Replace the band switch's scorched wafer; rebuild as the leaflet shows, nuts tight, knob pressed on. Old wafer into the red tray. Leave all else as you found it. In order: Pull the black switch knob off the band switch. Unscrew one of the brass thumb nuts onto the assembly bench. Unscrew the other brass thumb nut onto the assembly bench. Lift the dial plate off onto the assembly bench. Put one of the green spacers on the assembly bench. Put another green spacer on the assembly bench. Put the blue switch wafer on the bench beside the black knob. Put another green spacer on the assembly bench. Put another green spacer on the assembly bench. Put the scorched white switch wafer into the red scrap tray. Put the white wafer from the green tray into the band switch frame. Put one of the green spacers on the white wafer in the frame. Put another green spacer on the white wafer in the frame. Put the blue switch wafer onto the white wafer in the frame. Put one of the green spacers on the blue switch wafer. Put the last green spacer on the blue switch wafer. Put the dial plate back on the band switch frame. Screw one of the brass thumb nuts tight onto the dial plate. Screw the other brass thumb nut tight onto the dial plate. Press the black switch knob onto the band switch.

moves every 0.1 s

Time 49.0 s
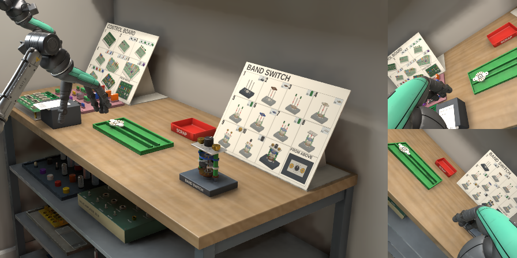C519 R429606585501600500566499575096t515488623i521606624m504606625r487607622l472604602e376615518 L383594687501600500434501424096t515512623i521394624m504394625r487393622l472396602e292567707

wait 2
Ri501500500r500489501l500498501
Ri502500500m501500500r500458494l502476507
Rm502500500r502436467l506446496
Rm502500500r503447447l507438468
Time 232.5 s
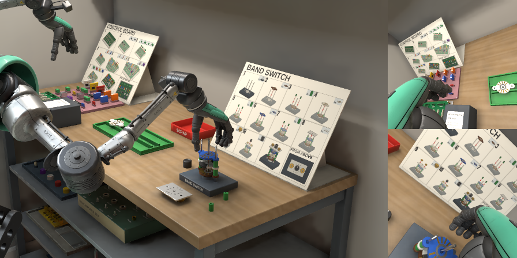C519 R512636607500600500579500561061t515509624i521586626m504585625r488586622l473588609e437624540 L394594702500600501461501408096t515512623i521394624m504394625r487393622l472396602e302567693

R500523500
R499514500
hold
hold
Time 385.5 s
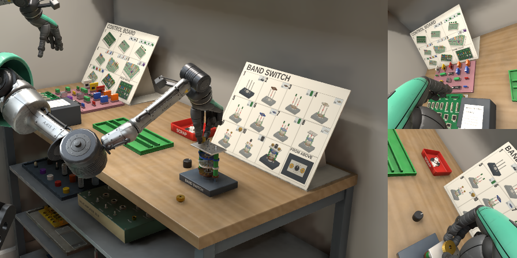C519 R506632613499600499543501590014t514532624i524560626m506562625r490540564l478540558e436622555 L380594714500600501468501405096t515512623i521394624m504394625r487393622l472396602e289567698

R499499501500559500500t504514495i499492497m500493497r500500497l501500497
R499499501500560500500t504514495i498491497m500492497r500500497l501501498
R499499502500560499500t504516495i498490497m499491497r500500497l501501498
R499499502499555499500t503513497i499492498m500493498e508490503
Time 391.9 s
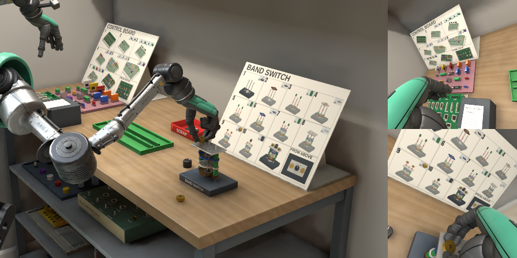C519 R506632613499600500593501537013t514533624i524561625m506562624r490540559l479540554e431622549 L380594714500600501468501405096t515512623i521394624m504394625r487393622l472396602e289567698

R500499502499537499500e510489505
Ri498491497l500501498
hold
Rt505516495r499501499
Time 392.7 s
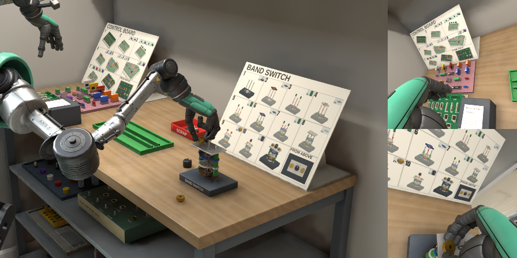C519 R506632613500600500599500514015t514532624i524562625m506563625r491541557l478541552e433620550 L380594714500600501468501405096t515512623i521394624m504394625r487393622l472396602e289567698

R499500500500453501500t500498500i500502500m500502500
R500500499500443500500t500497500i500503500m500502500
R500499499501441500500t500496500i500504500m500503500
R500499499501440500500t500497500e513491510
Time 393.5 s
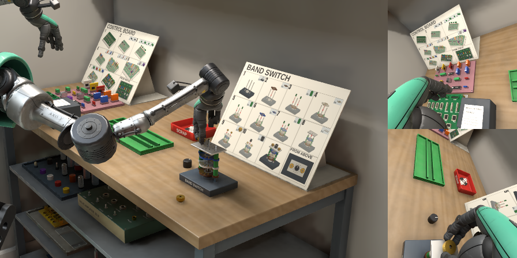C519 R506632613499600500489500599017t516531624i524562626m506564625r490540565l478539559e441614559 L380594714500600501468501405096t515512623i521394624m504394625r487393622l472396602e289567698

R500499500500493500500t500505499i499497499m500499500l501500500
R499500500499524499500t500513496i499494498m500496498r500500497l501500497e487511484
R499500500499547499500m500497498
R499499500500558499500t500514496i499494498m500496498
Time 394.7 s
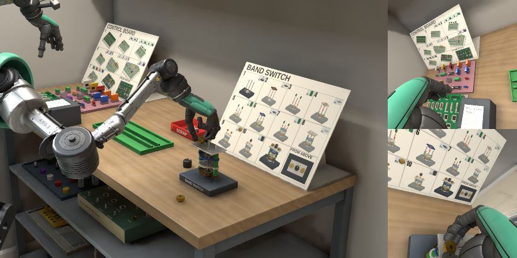C519 R506632613500600500599500514016t514532624i524561625m507564625r490540560l479539554e432619549 L380594714500600501468501405096t515512623i521394624m504394625r487393622l472396602e289568698

R499499499500454501500t500498500i500502500m500502500
R500500498500443500500t500498500i500502500m500502500
R500500499501440500500t500497500i500503500m500504500
R501500499501440500500
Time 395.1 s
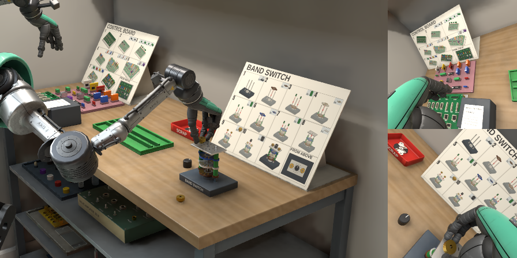C519 R506632613499600499558501581022t514529624i524564625m507567625r490540561l479539555e431621550 L380594714500600501468501405096t515512623i521394624m504394625r487393622l472396602e289567698

R501499499501441500500t501503500i500498500m500497500r500500505l500500505
R501500499501441500500i500496500e526476522
R501499499501444500500m500495500
R500499499501466500500t501500500i500501500m499500500
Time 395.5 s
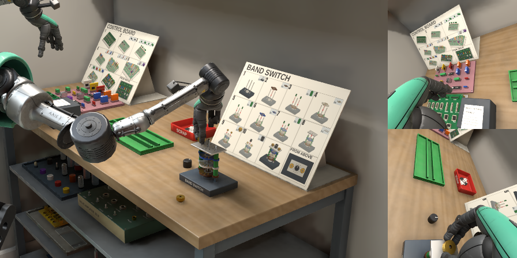C519 R506632613499600500482500598017t515531624i524562625m507564625r490540566l478539559e441613559 L380594714500600501468501405096t515512623i521394624m504394625r487393622l472396602e289567698

R500499500500493500500t500505498i499499499m500498499
R499500500499524500500t500512496i499495498m500496498r500500497l501500497
R499500500499547499500t500510497i499496499
R499499501500558499500t501508498m500498499r500500497e472523473
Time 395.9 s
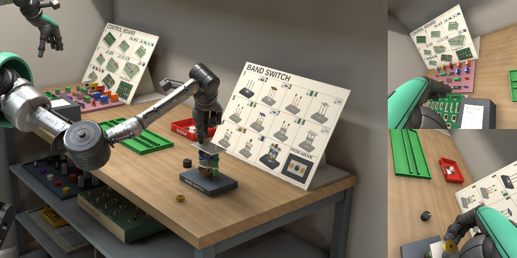C519 R506633613500600499523501597014t514533623i524561625m507564625r490540563l479539557e438617555 L380594714500600501468501405096t515512623i521394624m504394625r487393622l472396602e289567698

R499499501500559499500t502508498m499496499r500500497l501500498
R499499501500559500500t502510497i499496499m499495498r500500497l501500498
R500499502500559500500t503512497i499495499m499494498l500500498
R500500502500560500500t503514496i499494498m500493497r500500497l500500498
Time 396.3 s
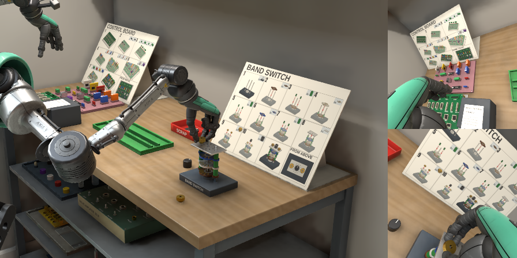C519 R506632613499600499588501547014t515533624i523561625m506563625r490540560l479539555e430621548 L380594714500600501468501405096t515512623i521394624m504394625r487393622l472396602e289567698

R500499501500556499500t502511497i499495499m500495498e509487503
R500499501500534499500t500503499i500499500m500498500r500501500l501500500
R500499500499507500500t500499500i500501500m500501500r500500502l500500501
R500500500499476501500t500498500i500502500m500502500
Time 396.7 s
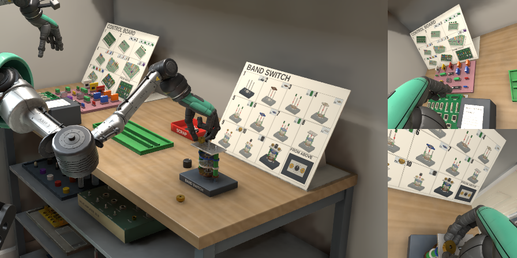C519 R506632613500600499599500514016t514532624i523562625m506564625r491540560l479539554e432618549 L380594714500600501468501405096t515512623i521394624m504394625r487393622l472396602e289567698

R499500499500454501500t500498500i500502500m500502500l500500501
R499499498501443501500t500498500i500503500m500503500
R500500498501440500500
R501500499501440500500
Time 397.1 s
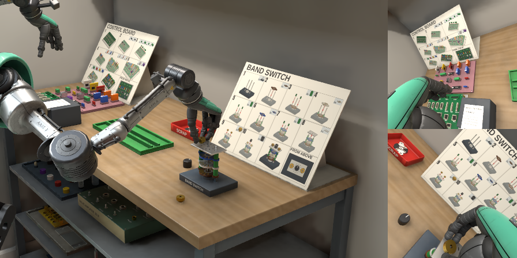C519 R506632613499600499567501574021t515530624i523564625m506567625r491540561l479539555e431621549 L380594714500600501468501405096t515512623i521394624m504394625r487393622l472396602e289567698

R501500499501440500500t500502500i500498500m500497500r499500505l500500505
R501499499501440501500t501503500i500496500m500496500e526476523
R501499499501445500500m500496500
R501499500501466500500m500496500l500500501
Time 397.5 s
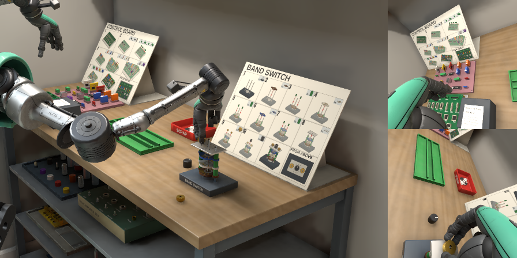C519 R506632613499600500483500598016t516531624i523562625m506564625r490540566l479539560e441613558 L380594714500600501468501405096t515512623i521394624m504394625r487393622l472396602e289567698

R500500500500493500500t500505498m500498499l500500499
R500500500499524500500t500512496i499496498m500496498r500500497l501500497
R499500500499547499500t500518494i499493497m500494497e476522474
R499499500500558499500t500511497i499496498m500496498
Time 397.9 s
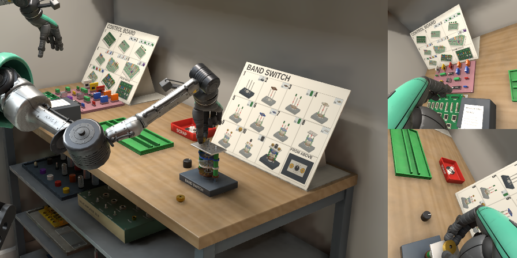C519 R506633613499600499523501597013t515534623i523561624m506563625r490540563l479539557e438616555 L380594714500600501468501405096t515512623i521394624m504394625r487393622l472396602e289567698

R499499501500560499500t501512497m500495498r500500497l501500497
R499499502500559499500t502512496i499495498m500493497
R500499502500559500500t502515495i499494498m500492497r500500497
R500499501500559500500r500501497l500500498
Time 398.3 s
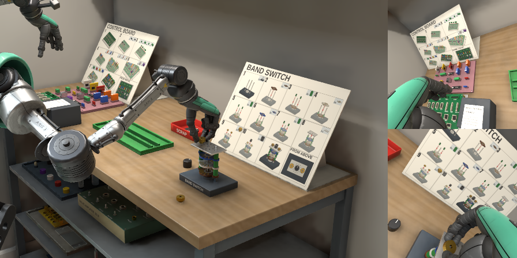C519 R506633613499600499588501547013t515534623i523561624m506563625r490539560l479539555e430620548 L380594714500600501468501405096t515512623i521394624m504394625r487393622l472396602e289567698

R500499501500556500500t502512497i499495499m500494498r500500498e509487503
R500499501500535499500t500504499i500498500m500498499r500500501l501500500
R500499500500507500500t500499500i500501500m500501500l500500501
R500499500500476501500t500499500i500502500
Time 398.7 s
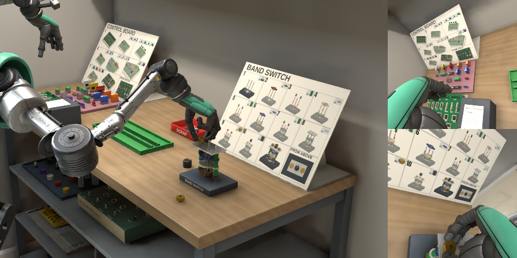C519 R506632613500600500599500510015t514533624i523561625m507565625r490539560l479539554e432617548 L380594714500600501468501405096t515512623i521394624m504394625r487393622l472396602e289567698

R500500499500454501500t501498500i500502500m500502500
R499500498500443500500t500498500i500502500m500502500
R500499498501440500500m500502500
R501500499501440500500m500500499
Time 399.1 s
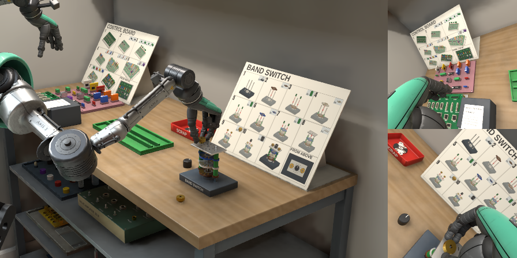C519 R506632613499600499558501581020t515530624i523564625m507567625r490540561l478539555e431620549 L380594714500600501468501405096t515512623i521394624m504394625r487393622l472396602e289567698

R501500499501440500500t500502501i500499501m500498501r500501505l500500505e522485518
R501500499501440500500t500503501i500497501m500496501
R501499499501445500500t500503500
R501499500501466500500i500499500m500499500
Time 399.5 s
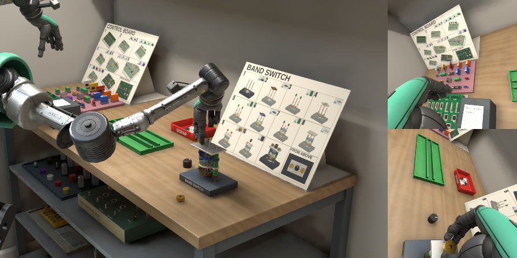C519 R506632613500600500483500598016t515531625i524562626m506564626r490540566l478539559e441612558 L380594714500600501468501405096t515512623i521394624m504394625r487393622l472396602e289567698

R500499500500493500500t501508497i500497498m500497498r500500499l501500499
R499500500499524500500t501514496i499495498m499495497r500500497l501500497
R499499500499547500500t500510497i499497499m500497498e476520474
R499499500500558499500t501511497i499497499m500496498r500500497
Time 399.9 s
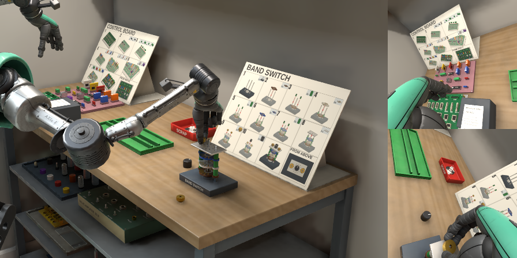C519 R506633612499600499513501599014t515533624i523561625m506563625r490540563l479539557e438615555 L380594714500600501468501405096t515512623i521394624m504394625r487393622l472396602e289567698

R499499501500559499500t501512496i499495498m500495498r500500497l501500498
R499499502500559499500t501514496i499493498m499493498l501501498
R499499502500559500500t502515495m499492497r500500497l501501498
R500499502500560500500t502516494i499493498r500500497l500500498e501492497
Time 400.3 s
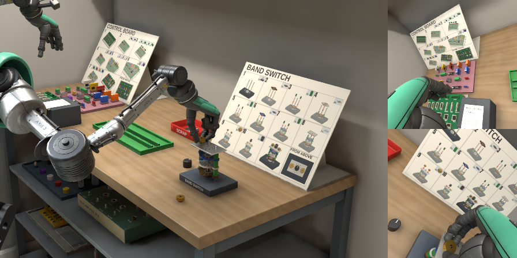C519 R506633613499600500588501547013t514534624i523561625m506564625r490540560l479540555e430620547 L380594714500600501468501405096t515512623i521394624m504394625r487393622l472396602e289567698

R500499501500556500500t503517494i499492497m500491496l500500498
R501498501500536499500r500501497l500500498
R501499501499515500500
R500498500499503500500
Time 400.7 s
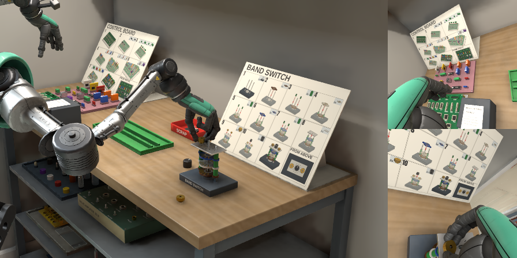C519 R506633613500600500600500506013t514534624i524560624m506563625r491541557l479540552e433617549 L380594714500600501468501405096t515512623i521394624m504394625r487393622l472396602e289567698

Ri499493498r499501499l500501499
hold
hold
Rt504517494i498493498r500502499l500501499
R500499500500499500500t502509498i499497499m500496499r500501500
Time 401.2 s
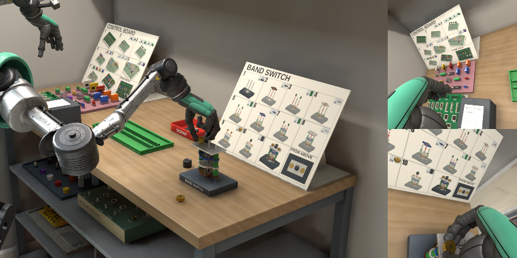C519 R506632613500600499600500506013t514534624i524560625m506563625r490542556l478541551e433616549 L380594714500600501468501405096t515512623i521394624m504394625r487393622l472396602e289567698

R500499500500497500500t499500500i500500499m500499500r500499500l500499500
R499499500500484501500t500499500i500501500m500501500l500499501
R499499500500463501500t500499500i500502500m500502500r500499500e491506493
R499499499501447501500t500498499i500502500m500502499
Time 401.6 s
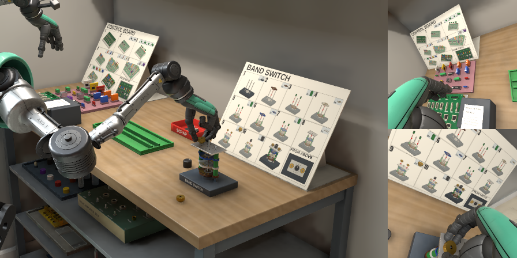C519 R506632613499600499592501540017t514532624i524562625m506565625r490541556l478541552e431618548 L380594714500600501468501405096t515512623i521394624m504394625r487393622l472396602e289567698

R500500498501441500500t500498500i500503500m500503500
R500500498501440500500t499497500
R501500499501440500500t500497500i500502500r500500501l501500501
R501500499501441500500t501503500i500497500m500496500r500499510l501498508
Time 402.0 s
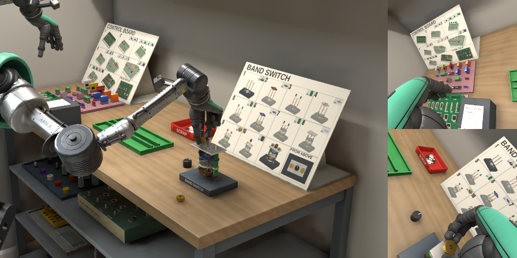C519 R506633613499600499530501595023t514528624i524565625m506567625r490541557l478541552e434618551 L380594714500600501468501405096t515512623i521394624m504394625r487393622l472396602e289567698

R501500499501441500500e529474527
R500499499501454500500m500495500
R500499500t501500500i500502500m501500500r500500502
R500500500500509500500t501506498i499499500m500498499r500500499l500500499
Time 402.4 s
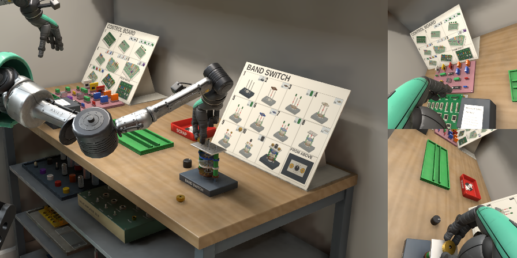C519 R506633613499600500481500598017t516531624i524563625m506564625r490540566l479539560e442610559 L380594714500600501468501405096t515512623i521394624m504394625r487393622l472396602e289567698

R499500500499537500500t501513496i499496499m500495498r500500497l501500497
R499499500499554500500t501518494i499492498m499493497e473522472
R498499501499559499500m500493497r500500497l501501497
R498499502500560499500t503516495i499493498m500492497r500500497l501501497
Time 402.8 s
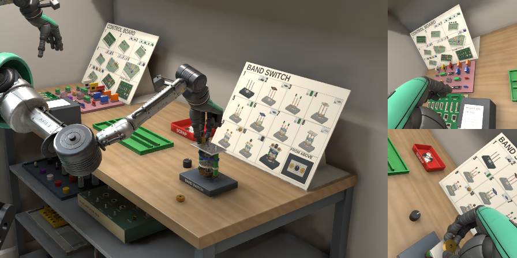C519 R506633612499600499543502590013t514534623i524561625m506563624r490540563l479539557e434617550 L380594714500600501468501405096t515512623i521394624m504394625r487393622l472396602e289567698

R499499502500559499500i498493498
R500499502500559499500r500500497l500500498
R500499502499559499500r500500497l500500498e506489501
R500499502499546499500t502508498i500496499m500496499r500500499l500500499
